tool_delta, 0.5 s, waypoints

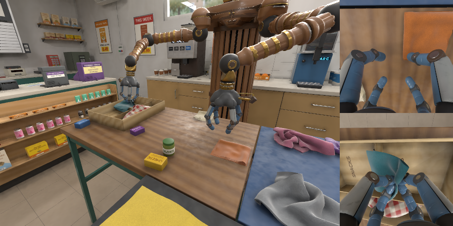R -305 314 1093, -10 98 -17, 97 14 21, 5, tips 0 -13 175, 13 1 174, 2 12 175, -11 -3 174. L 246 322 666, 0 100 1, 19 1 -98, 81, tips 0 50 179, 50 0 178, 0 -51 179, -50 0 179. Base. Camera 391, -1 36 93, 100 2 0

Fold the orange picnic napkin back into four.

R525525513498502500495t500508495i488499492m498487492r512503493 L487582501499500500501t500500500i500500500m500500500r500500500 B500500500
